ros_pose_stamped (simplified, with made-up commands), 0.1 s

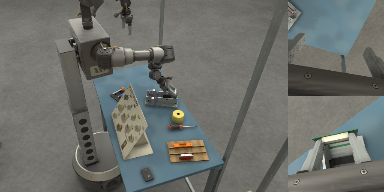R 570 -252 962, 63 -33 -70, -52 -85 -6, 47. L 361 141 1333, 0 0 -100, 0 100 0, 110. Base. Camera -248 -1452 2124, 33 69 -64, 91 -42 0
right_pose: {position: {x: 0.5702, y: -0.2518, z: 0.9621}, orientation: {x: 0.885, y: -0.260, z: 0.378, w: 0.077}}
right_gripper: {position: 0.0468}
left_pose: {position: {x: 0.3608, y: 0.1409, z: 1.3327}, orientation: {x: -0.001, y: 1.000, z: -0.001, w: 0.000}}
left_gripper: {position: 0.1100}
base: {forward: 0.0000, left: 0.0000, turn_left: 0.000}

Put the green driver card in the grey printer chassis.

right_pose: {position: {x: 0.5722, y: -0.2502, z: 0.9559}, orientation: {x: 0.887, y: -0.257, z: 0.371, w: 0.094}}
right_gripper: {position: 0.0355}
left_pose: {position: {x: 0.3611, y: 0.1400, z: 1.3327}, orientation: {x: -0.001, y: 1.000, z: 0.000, w: 0.000}}
